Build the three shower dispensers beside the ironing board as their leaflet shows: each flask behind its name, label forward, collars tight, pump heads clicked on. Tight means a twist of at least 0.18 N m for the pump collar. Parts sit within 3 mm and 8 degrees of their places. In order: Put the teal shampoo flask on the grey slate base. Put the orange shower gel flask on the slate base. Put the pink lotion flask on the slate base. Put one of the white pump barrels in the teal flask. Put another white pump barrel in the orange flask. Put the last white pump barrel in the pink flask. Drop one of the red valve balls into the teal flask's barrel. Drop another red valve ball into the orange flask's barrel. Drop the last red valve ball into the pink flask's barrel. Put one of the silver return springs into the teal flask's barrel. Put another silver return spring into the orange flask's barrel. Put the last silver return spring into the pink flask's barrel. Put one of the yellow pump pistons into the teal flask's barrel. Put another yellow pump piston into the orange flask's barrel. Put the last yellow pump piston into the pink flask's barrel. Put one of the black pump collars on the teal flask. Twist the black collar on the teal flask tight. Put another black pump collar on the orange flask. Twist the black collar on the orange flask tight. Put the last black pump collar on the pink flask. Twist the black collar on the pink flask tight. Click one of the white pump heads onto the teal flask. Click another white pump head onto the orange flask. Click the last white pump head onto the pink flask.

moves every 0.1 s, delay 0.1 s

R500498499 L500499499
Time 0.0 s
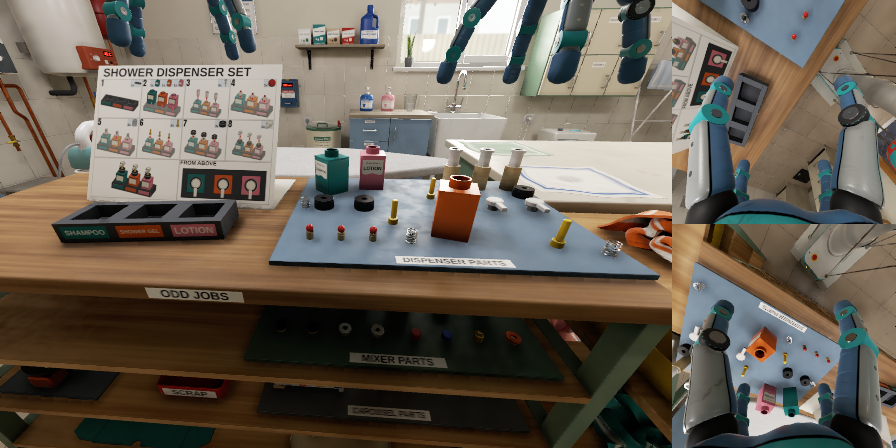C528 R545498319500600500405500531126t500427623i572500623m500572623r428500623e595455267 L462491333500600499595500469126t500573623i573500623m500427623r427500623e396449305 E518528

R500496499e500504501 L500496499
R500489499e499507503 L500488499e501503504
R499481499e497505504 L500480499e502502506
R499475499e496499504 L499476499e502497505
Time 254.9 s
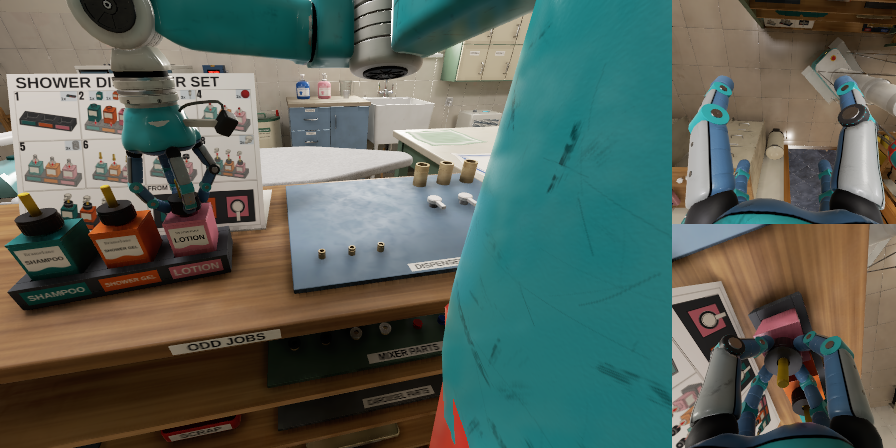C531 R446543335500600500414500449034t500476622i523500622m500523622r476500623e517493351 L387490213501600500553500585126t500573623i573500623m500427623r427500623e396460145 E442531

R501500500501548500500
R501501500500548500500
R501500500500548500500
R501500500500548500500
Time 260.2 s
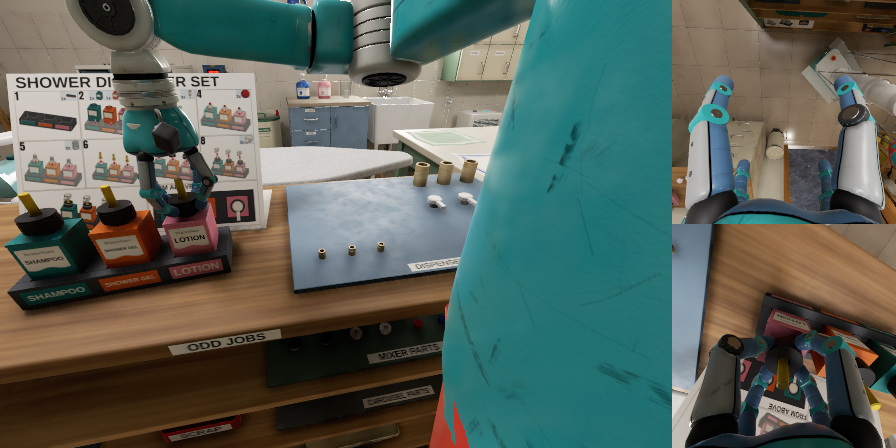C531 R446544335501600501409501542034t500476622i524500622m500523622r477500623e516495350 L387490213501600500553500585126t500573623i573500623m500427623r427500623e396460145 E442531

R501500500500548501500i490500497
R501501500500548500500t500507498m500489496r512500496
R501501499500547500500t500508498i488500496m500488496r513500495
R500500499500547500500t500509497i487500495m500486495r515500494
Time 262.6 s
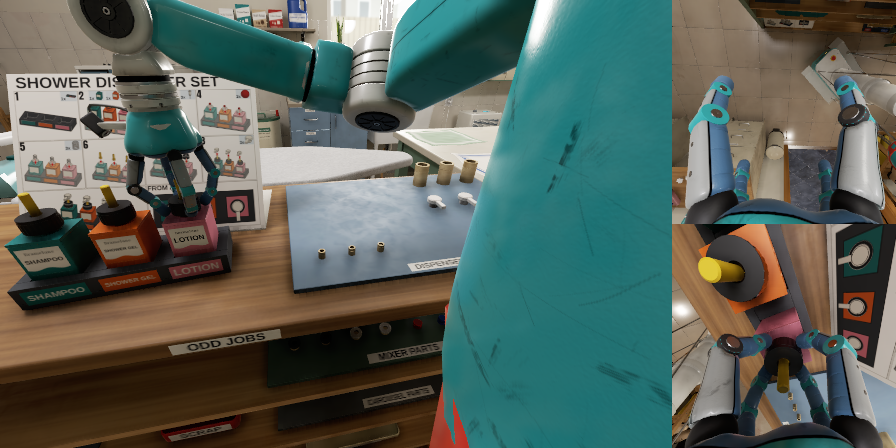C531 R446544335501600499576500565040t500472623i527500623m500526623r474500623e516507345 L387490213501600500553500585126t500573623i573500623m500427623r427500623e396460145 E442531

Ri503500500
Rt500498500i502500500r496500500
hold
R501497499i501500500
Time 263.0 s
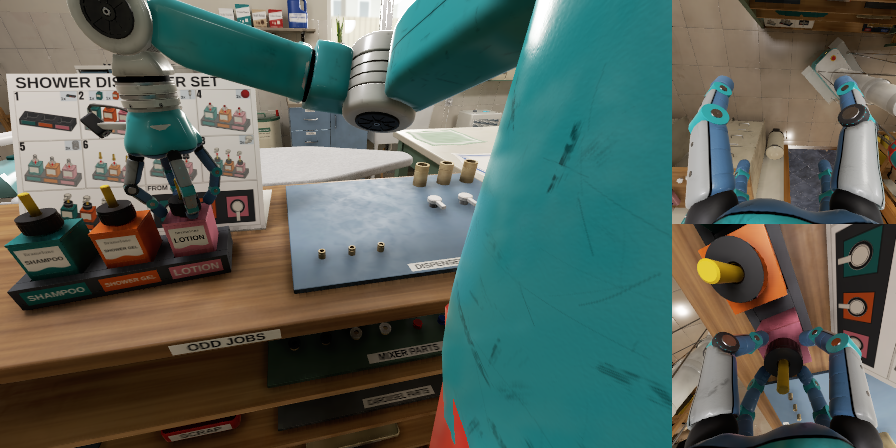C531 R446544335501600499576500565049t500469623i531500623m500531623r468500623e516507345 L387490213501600500553500585126t500573623i573500623m500427623r427500623e396460145 E442531

R501487499500501501500e500489506
R501474500e499476511
R502459501m500501500e499461515
R506450502e502452517
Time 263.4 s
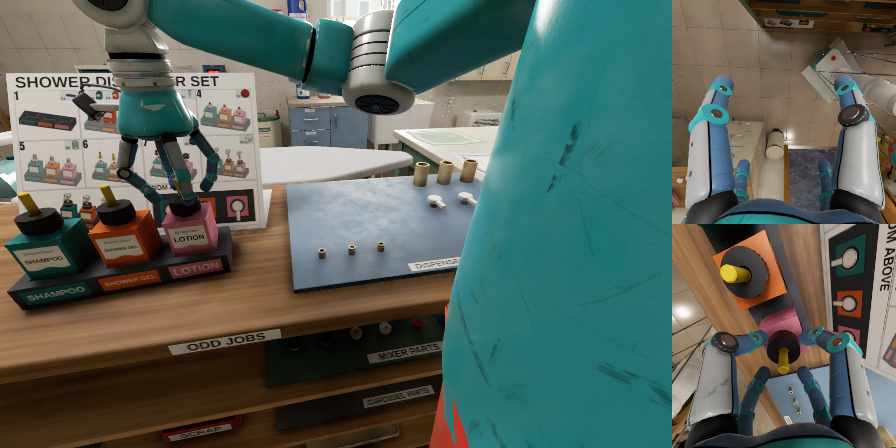C531 R446534335500600499577501564049t500468623i532500623m500531623r468500623e516497349 L387490213501600500553500585126t500573623i573500623m500427623r427500623e396459145 E442531

R523460508500499500500e520454520
R541478516500498500500e542466521
R552497521500497500500e554483517
R556511522500496499500
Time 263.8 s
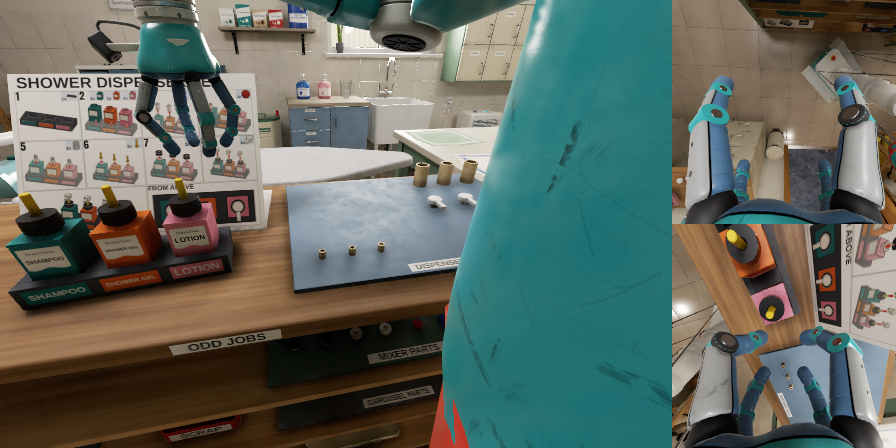C531 R461524341500600500575501566050t500468623i532500623m500532623r468500623e531482357 L387490213501600500553500585126t500573623i573500623m500427623r427500623e396460145 E442531

R555516522500496499500
R554516522500496500500
R555516523500496500500
R556516523500496500500
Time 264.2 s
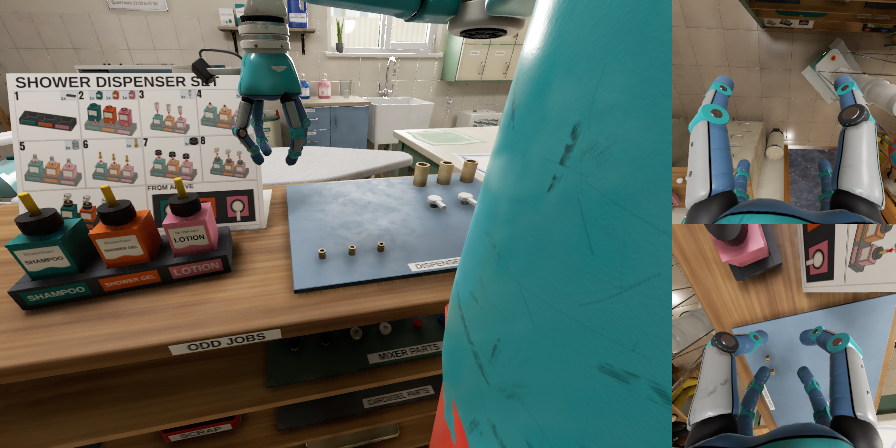C531 R488533352500600499570500571050t500468623i532500623m500532623r468500623e557478358 L387490213501600500553500585126t500573623i573500623m500427623r427500623e396459145 E442531

R556516522500496500500
R555516522500495500500
R555515522500495500500
R556514523500496500500
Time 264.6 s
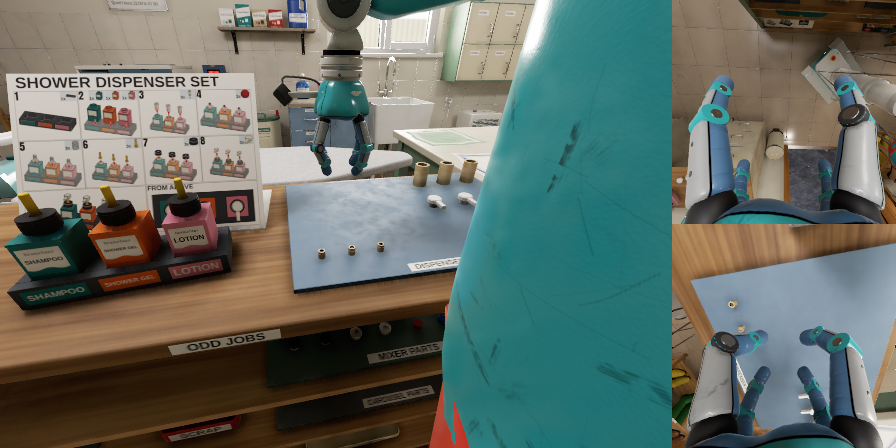C531 R512540362500600500565501576050t500468623i532500623m500532623r468500623e578464352 L387490213501600500553500585126t500573623i573500623m500427623r427500623e396460145 E442531

R556513523500496500500
R555513523500496500500
R555513523500496500500
R555514523500496500500
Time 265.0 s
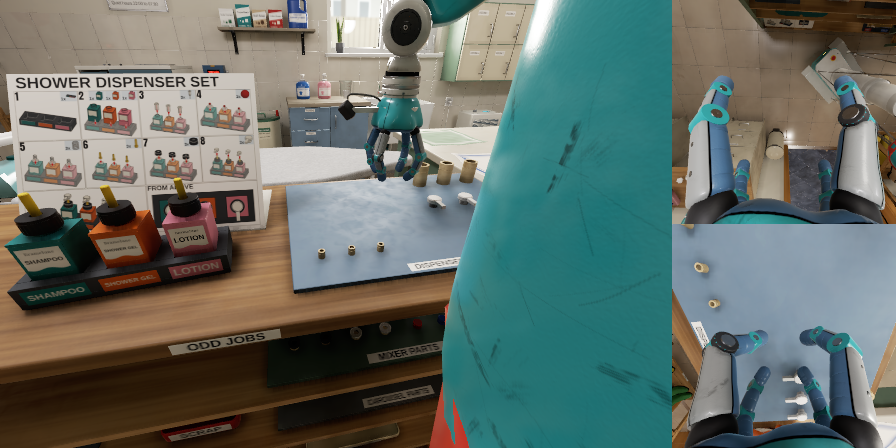C531 R533545371500600499562501579050t500468623i532500623m500532623r468500623e584448344 L387490213501600500553500585126t500573623i573500623m500427623r427500623e396460145 E442531

R552514521500497500500
R548514519500497500500
R536515514
R523516509
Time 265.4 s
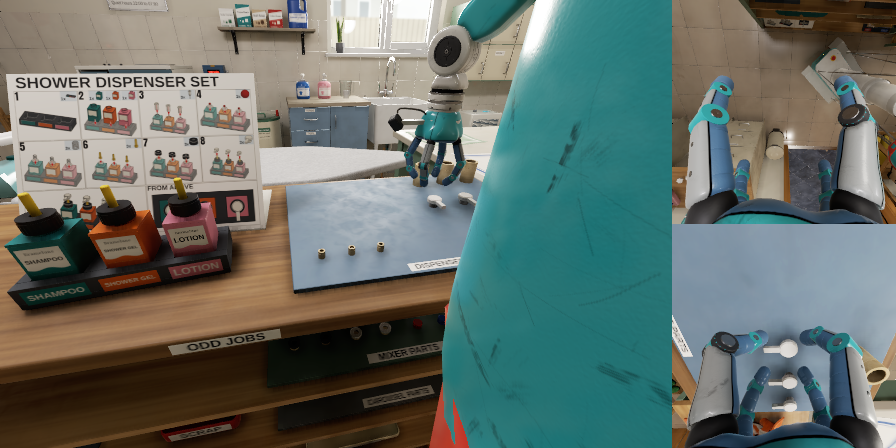C531 R553552379500600500559501581050t500468623i532500623m500532623r468500623e584445343 L387490213501600500553500585126t500573623i573500623m500427623r427500623e396460145 E442531

R510510504
hold
R501499499
hold
